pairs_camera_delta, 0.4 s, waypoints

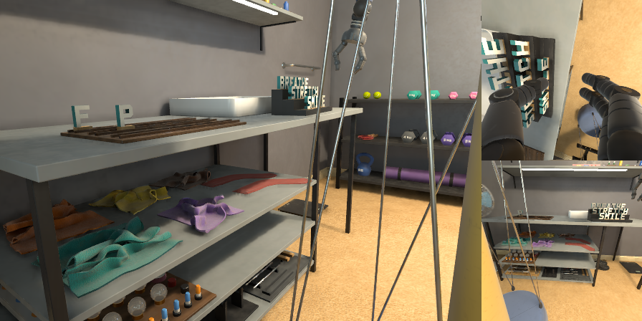R 502 -445 1529, -18 93 33, 83 32 -45, 60, tips 0 -36 177, 15 46 178, -15 46 178. Base. Camera 906, -2 -98 -21

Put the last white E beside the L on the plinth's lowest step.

done
